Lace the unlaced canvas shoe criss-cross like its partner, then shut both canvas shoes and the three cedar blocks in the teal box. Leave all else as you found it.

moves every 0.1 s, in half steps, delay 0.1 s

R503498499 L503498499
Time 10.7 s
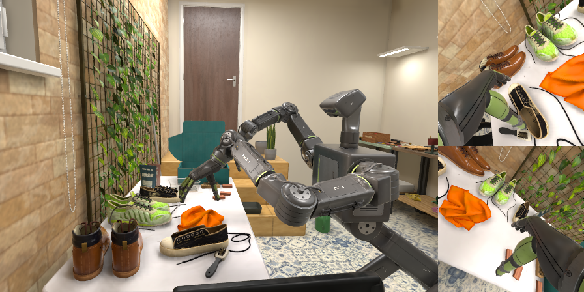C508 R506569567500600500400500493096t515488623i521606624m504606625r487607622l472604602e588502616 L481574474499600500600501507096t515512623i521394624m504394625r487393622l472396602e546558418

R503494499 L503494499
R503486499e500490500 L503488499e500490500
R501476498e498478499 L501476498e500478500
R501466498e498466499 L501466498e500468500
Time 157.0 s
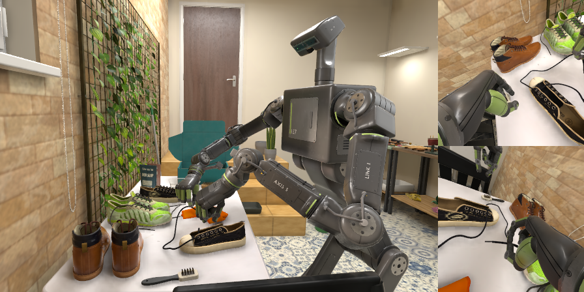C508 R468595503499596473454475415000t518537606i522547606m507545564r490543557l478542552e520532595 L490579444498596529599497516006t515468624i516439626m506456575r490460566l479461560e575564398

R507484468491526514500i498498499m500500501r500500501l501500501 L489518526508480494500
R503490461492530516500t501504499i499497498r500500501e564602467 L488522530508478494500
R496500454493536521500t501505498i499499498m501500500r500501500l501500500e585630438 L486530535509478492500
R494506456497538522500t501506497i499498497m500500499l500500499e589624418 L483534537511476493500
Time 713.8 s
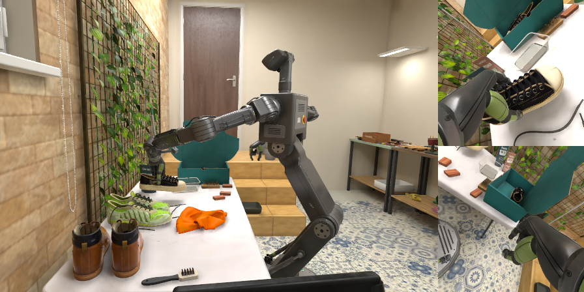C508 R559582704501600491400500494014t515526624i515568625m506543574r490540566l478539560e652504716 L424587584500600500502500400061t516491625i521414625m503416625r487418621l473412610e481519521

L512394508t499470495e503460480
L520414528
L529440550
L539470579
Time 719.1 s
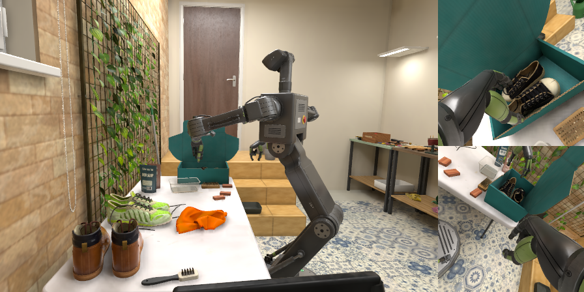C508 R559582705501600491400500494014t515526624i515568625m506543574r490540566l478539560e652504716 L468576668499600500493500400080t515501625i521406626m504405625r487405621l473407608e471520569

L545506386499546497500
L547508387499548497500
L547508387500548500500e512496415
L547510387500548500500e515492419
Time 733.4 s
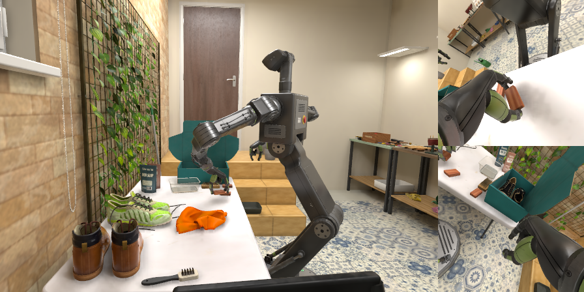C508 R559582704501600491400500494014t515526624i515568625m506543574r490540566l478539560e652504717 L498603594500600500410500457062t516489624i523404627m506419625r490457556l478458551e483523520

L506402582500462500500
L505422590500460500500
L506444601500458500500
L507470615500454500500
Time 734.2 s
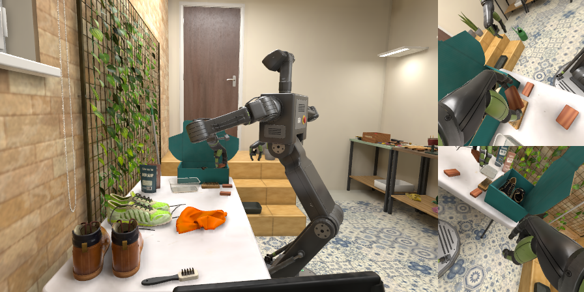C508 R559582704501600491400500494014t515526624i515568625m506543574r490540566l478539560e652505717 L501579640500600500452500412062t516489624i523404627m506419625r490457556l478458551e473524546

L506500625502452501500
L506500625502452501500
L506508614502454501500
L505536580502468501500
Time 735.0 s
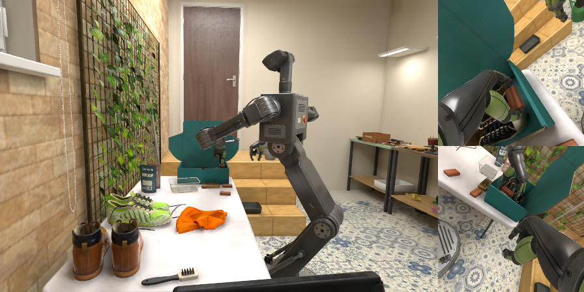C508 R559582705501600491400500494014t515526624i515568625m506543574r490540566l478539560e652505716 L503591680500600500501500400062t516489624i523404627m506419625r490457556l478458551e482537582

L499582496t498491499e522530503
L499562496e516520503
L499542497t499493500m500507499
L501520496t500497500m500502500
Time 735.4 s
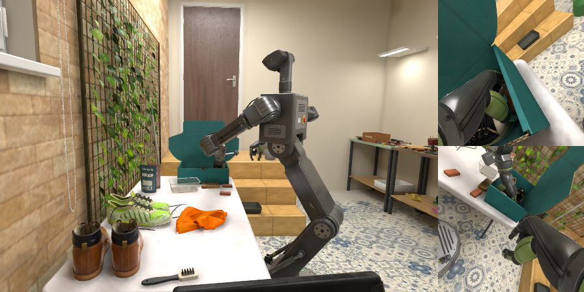C508 R559582705501600491400500494014t515526624i515568625m506543574r490540566l478539560e652505716 L503608680500600500501500400063t515489624i523404627m506419625r490457556l478458551e486544583

L501504496t501501500i500499500m500499500
Lt501503500i500497499m500497500
Lt501504500i500496499m500496500
Lt500503500
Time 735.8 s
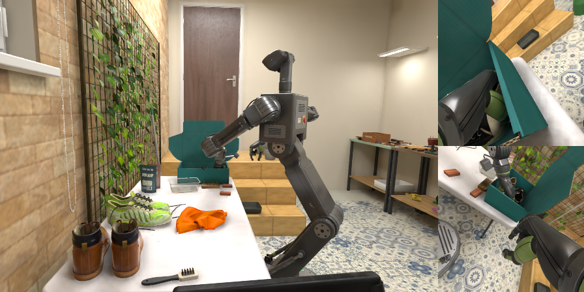C508 R559582704501600491400500494014t515526624i515568625m506543574r490540566l478539560e652505716 L503611680500600500501500400066t515491624i523403627m506417625r490457556l478458551e487545583

Lm500497500
Li500502501
Li500506501m500498500
Li500508500m500498500
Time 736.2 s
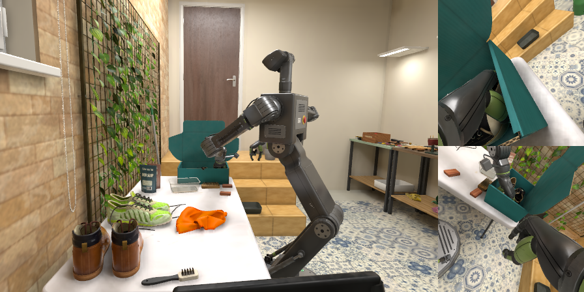C508 R559582705501600491400500494014t515526624i515568625m506543574r490540566l478539560e652505717 L503611680500600500501500400071t516494624i523400626m506414625r490457556l478458551e487545583

L501492498
L501454498i500505499m500499500
L501412498t500505500i500502500m500495500r500501502l500501501
L501392498i500501499m500495500r501503503l501503503
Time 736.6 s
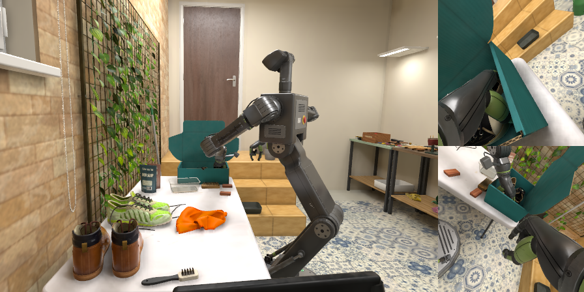C508 R559582705501600491400500494014t515526624i515568625m506543574r490540566l478539560e652505717 L503608680500600500501500400068t516494624i523409626m506413625r490457556l478458551e486544582

L501394496500502500500t500507500i500496499m500493500r500501505l500501504e470450500
L503402486500508500500i500495499r500501504l500501503
L502416469500518500500r500499505l501500506
L503450436500542500500r500501505
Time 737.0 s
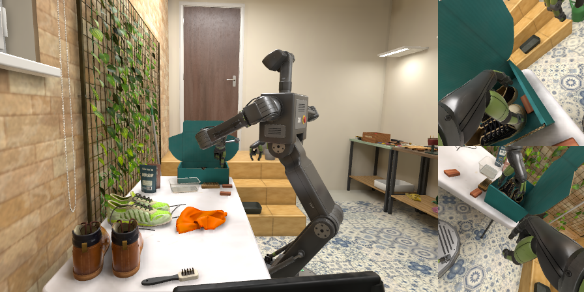C508 R559582705501600491400500494014t515526624i515568625m506543574r490540566l478539560e652504717 L503585679499600500499500400079t515501624i523407625m506406625r490459560l478460554e480534581

L506480403500568500500r500501504
L508498384499582497500r500500502
L509500381499586497500r500500501
L509502381501586498500
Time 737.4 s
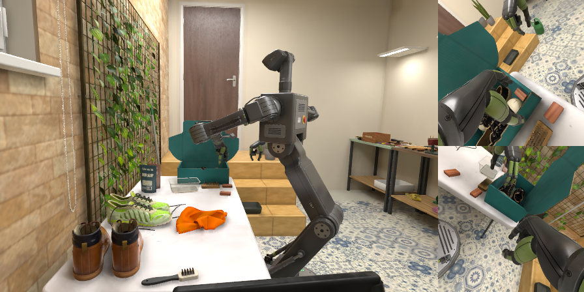C508 R559582704501600491400500494014t515526624i515568625m506543574r490540566l478539560e652504717 L504579661499600500457500410082t515502624i523405625m506405625r490460565l479461559e473527566

L509502381501584498500
L510502379501584498500
L509504381498584499500
L508506382498586499500e500488468
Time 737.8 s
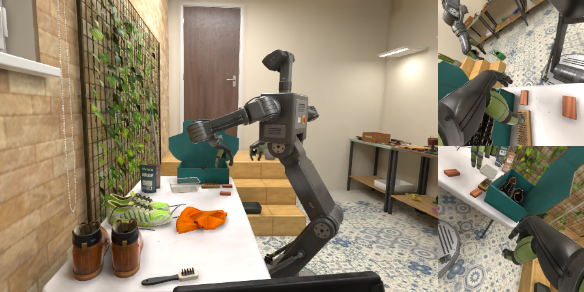C508 R559582704501600491400500494014t515526624i515568625m506543574r490540566l478539560e652504717 L505579635499600501412500452082t515502624i523405625m506405625r490460566l479460559e473525552

L508512391498580499500e501488473
L505532417498558499500e505502480
L504556446498534499500e508518488
L501578473498516499500e510530501
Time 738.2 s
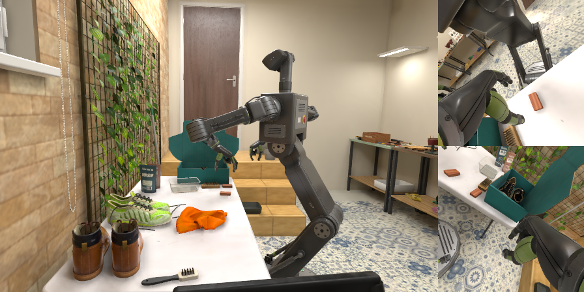C508 R559582704501600491400500494014t515526624i515568625m506543574r490540566l478539560e652504717 L507583613500600501400500505082t515502624i523405625m506405625r490460566l479460559e473523545

L499582489
L501554496
hold
L501500498
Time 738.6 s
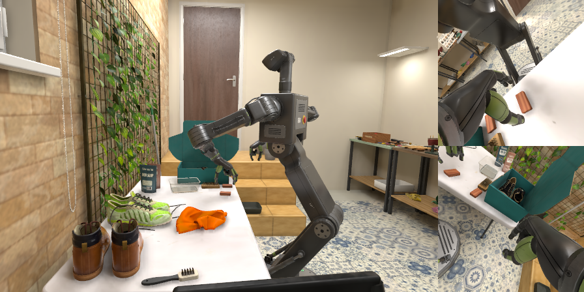C508 R559582704501600491400500494014t515526624i515568625m506543574r490540566l478539560e652504717 L507598610500600500401500512082t515502624i523405625m506405625r490460566l479460559e475529546

hold
L501502498
L501520498
L499540497
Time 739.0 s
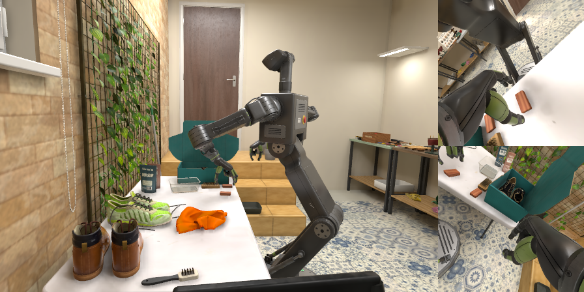C508 R559582704501600491400500494014t515526624i515568625m506543574r490540566l478539560e652504717 L507599610500600500401500512082t515502624i523405625m506405625r490460566l479460559e476529546

L499544497
L498540499
L498536499
L501534498
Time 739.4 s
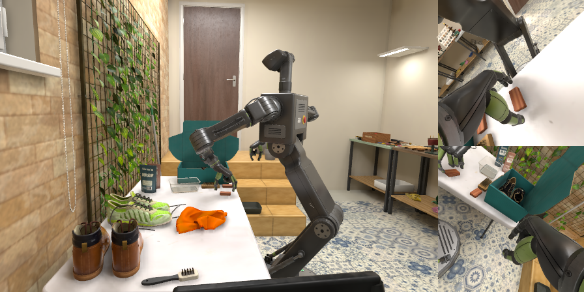C508 R559582704501600491400500494014t515526624i515568625m506543574r490540566l478539560e652504717 L506608610500600500401500512082t515502624i523405625m506405625r490460566l479460559e477533547

L501520498
hold
hold
Lt500495500i500506500m500505500
hold
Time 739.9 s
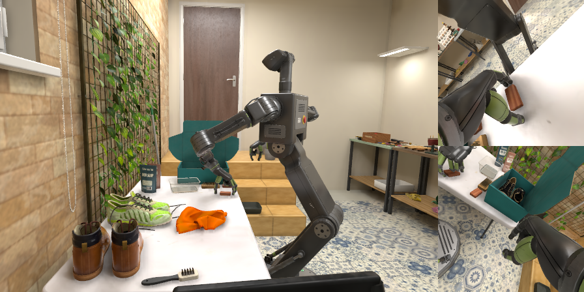C508 R559582704501600491400500494014t515526624i515568625m506543574r490540566l478539560e652504717 L506612610500600500401500512082t515502624i523405625m506405625r490460566l479460559e478536548

Lt500495500i500506500m500505500
Lt499495500i500506500m500505500
Lt499495500i500506500m500505500
Lt500495500i500506500m500505500
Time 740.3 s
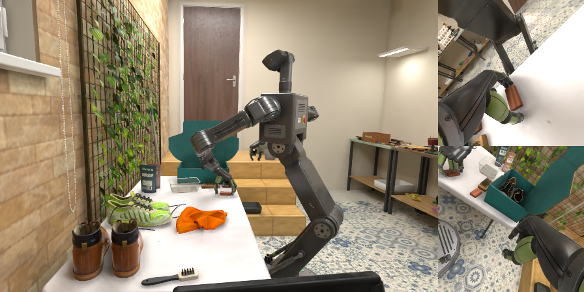C508 R559582704501600491400500494014t515526624i515568625m506543574r490540566l478539560e652504717 L506612610500600500401500512069t515496624i523413625m506411625r490460566l479460559e478535548

Lt500495500i500506500m500505500
Lt500495500i501505500m500505500
Lt500501500i501500500m500505500
Lt500501500m500505500
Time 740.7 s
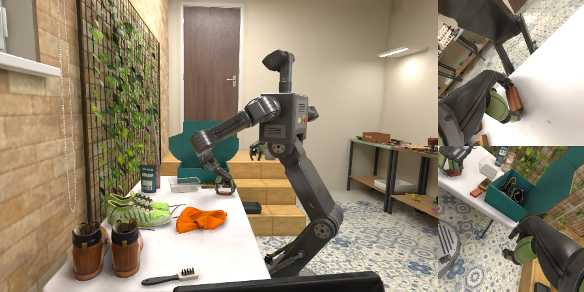C508 R559582704501600491400500494014t515526624i515568625m506543574r490540566l478539560e652504717 L506612610500600500401500512058t515491624i524419625m506417625r490460566l479460559e478535548

Lt500497500i500501500m500501500
Lt500490500i499504500m500501500r500500499l500500499
Lt501485499i499506500m500503499r500500497l500500497
Li499506500m500505499
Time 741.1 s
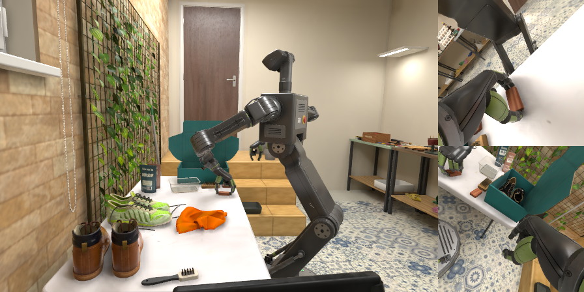C508 R559582704501600491400500494014t515526624i515568625m506543574r490540566l478539560e652504717 L506612610500600500401500512058t515491624i524419625m506419626r490460566l479460559e478535548

Li500507499m500507498r500500497
Li500508499r500500497l501499498
Lt500488499l501499498
Lm500506499r500500497l500499498
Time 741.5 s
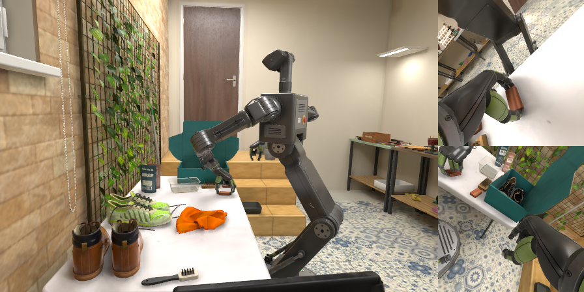C508 R559582704501600491400500494014t515526624i515568625m506543574r490540566l478539560e652504717 L506612610500600500401500512056t515490624i524420625m506419625r490460562l479460556e478535548

hold
L503492499r500499497l500500498
L501464504500496500500
L499432515500486500500r500499498l500499498e486470491
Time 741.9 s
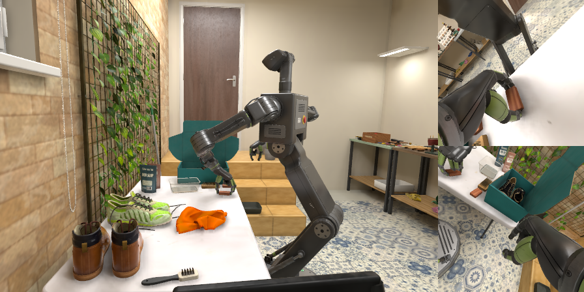C508 R559582704501600491400500494014t515526624i515568625m506543574r490540566l478539560e652504717 L506611610500600500401500512056t515490624i524420625m506419625r490459558l479459553e478535548

L499410535500468500500e484462492
L498402554500452500500
L497404564500444500500t501487499r499499499l500500499
L498410569500440500500
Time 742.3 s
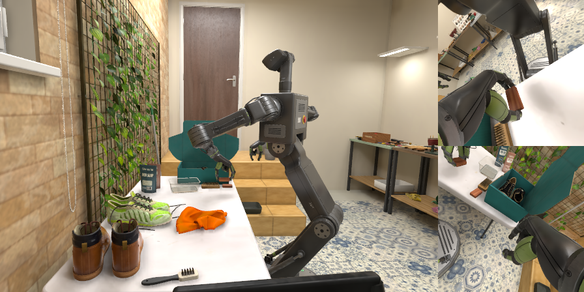C508 R559582704501600491400500494014t515526624i515568625m506543574r490540566l478539560e652504717 L506591620500600500401500485056t515490624i524420625m506419625r490459557l478458552e475529547

L496434581500434500500
L495458595500426500500
L496480606500420500500e493498546
L495492614502418501500
